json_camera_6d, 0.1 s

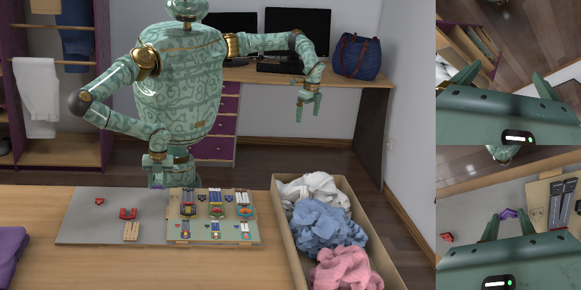R -226 152 1918, -6 90 43, 100 3 7, 40. L 375 -121 2146, -6 90 43, 71 -27 65, 110. Base. Camera 1042, 6 -90 -43
{"right": {"position": [-0.226, 0.152, 1.918], "rotation": [-0.050, -0.434, 0.899, 0.997, 0.032, 0.071], "gripper": 0.040}, "left": {"position": [0.375, -0.121, 2.146], "rotation": [-0.706, -0.344, 0.619, 0.706, -0.272, 0.654], "gripper": 0.110}, "base": [0.000, 0.000, 0.000]}

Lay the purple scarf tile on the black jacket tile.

{"right": {"position": [-0.188, 0.151, 1.873], "rotation": [-0.049, -0.436, 0.899, 0.997, 0.034, 0.071], "gripper": 0.034}, "left": {"position": [0.376, -0.121, 2.146], "rotation": [-0.706, -0.344, 0.619, 0.706, -0.271, 0.654], "gripper": 0.110}, "base": [0.000, 0.000, 0.000]}
